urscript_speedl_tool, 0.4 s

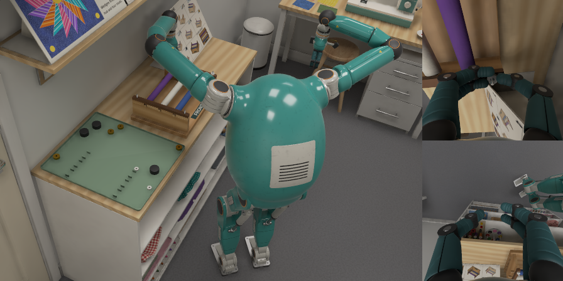R 584 1184 1771, 0 100 0, -24 0 -97, 28, tips 0 -23 145, 12 22 147, -12 22 147. L -102 1280 1840, 0 100 0, -85 0 53, 7, tips 0 15 129, 12 -5 129, -12 -14 130. Base. Camera 1403, 6 70 71, 100 -8 0

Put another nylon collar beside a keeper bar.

speedl(in_tool([0.000, 0.000, 0.000, 0.00, 0.00, 0.00]), a=5) # right
rq_move(198) # right
set_thumb([0.000, 0.000, 0.000]) # right
set_index([0.000, 0.000, 0.000]) # right
set_middle([0.000, 0.000, 0.000]) # right
speedl(in_tool([0.000, 0.000, 0.002, 0.00, 0.00, 0.00]), a=5) # left
rq_move(248) # left
set_thumb([0.000, 0.003, 0.002]) # left
set_index([0.000, 0.000, 0.000]) # left
set_middle([0.000, -0.005, 0.003]) # left
set_base([0.000, 0.000, 0.000])
